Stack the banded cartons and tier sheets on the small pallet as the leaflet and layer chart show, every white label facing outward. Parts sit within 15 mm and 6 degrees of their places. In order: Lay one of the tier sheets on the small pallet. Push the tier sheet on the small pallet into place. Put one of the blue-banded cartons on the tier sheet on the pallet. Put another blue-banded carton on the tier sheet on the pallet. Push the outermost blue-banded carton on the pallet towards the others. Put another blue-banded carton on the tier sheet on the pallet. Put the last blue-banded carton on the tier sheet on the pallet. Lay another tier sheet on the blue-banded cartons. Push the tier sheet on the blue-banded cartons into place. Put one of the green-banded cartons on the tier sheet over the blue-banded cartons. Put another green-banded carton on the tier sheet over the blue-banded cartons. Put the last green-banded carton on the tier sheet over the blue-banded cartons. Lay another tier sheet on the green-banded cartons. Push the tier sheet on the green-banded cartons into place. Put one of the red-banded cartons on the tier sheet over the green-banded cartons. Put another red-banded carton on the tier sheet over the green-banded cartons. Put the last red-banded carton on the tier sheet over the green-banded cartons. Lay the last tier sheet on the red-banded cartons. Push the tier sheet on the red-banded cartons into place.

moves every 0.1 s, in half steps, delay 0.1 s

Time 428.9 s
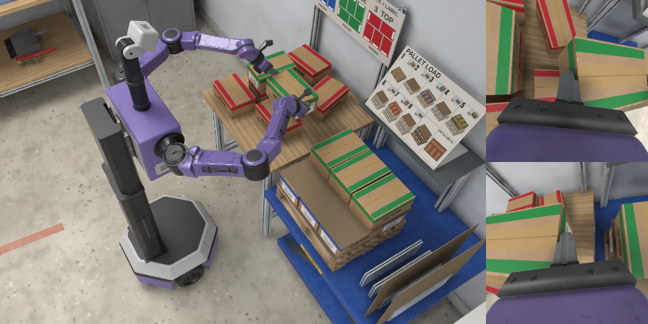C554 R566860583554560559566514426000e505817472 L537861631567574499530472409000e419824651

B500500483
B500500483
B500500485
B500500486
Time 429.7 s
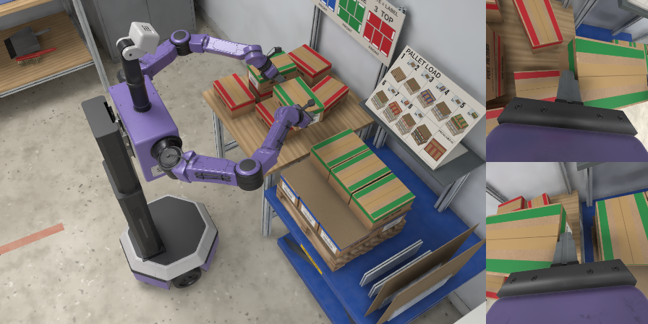C554 R569860569558560555560514421000e500817464 L544861619567574494523472407000e427824649

B500500498
B500500497
B500500494
B500500492
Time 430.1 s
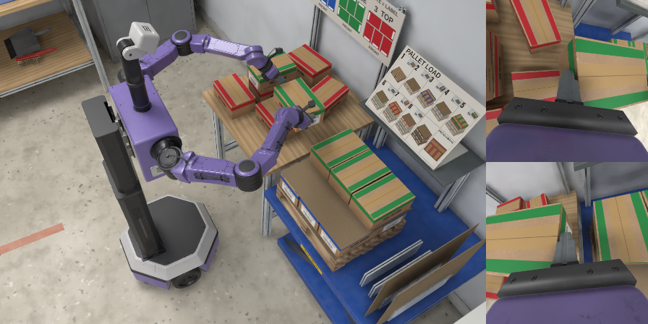C554 R569860568559560554559514420000e499817463 L544861618567574493522472407000e428824648

B500500489
B500500486
B500500484
B500500483
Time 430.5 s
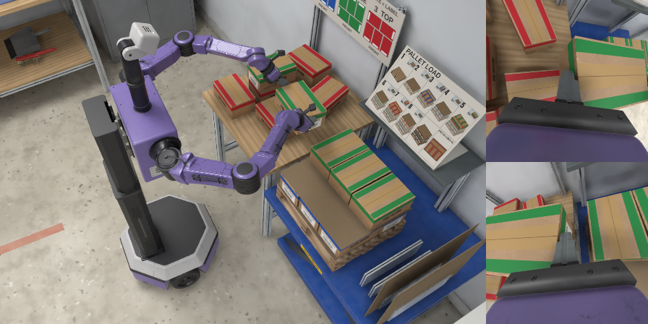C554 R570860562560560552556514419000e496817459 L547861613567574491519472406000e432824647

B500500483
B500500482
B500500482
B500500483
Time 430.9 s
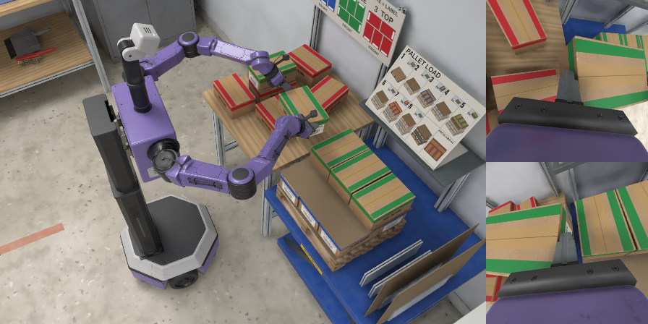C554 R571860553563560549552514416000e492817454 L551861605566574488514472405000e438824645

B500500485
B500500486
B500500488
B500500490
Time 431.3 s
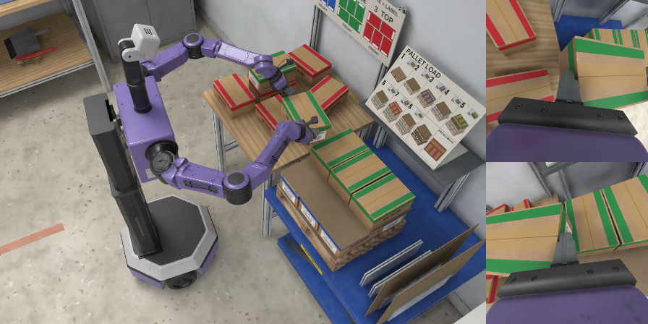C554 R572860545565560546548514414000e489817449 L554861597566574485510472405000e442824642

B500500494
B500500496
hold
B500500497
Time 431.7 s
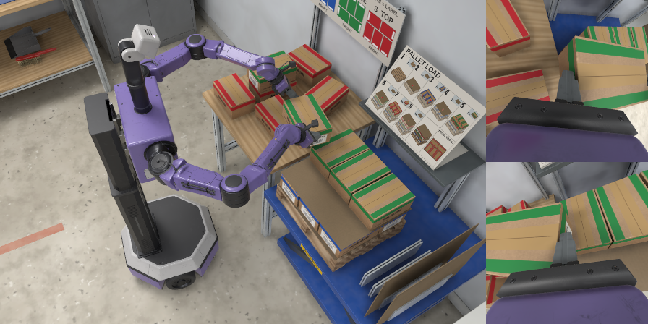C554 R572860542566560545547514413000e488817448 L555861595565574484508472404000e444824642

B500500495
B500500492
B500500489
B500500487
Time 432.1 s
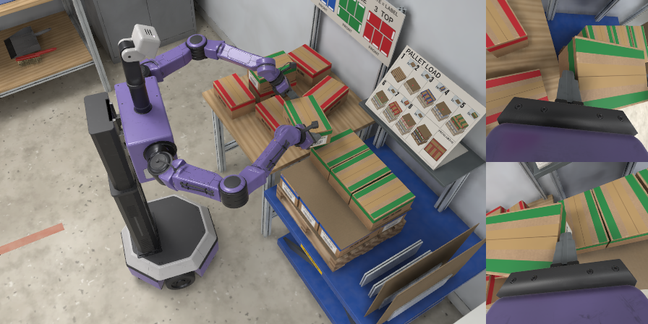C554 R572860539566560544546514412000e486817446 L556861592565574483507472404000e446824641

B500500485
B500500484
B500500482
B500500482
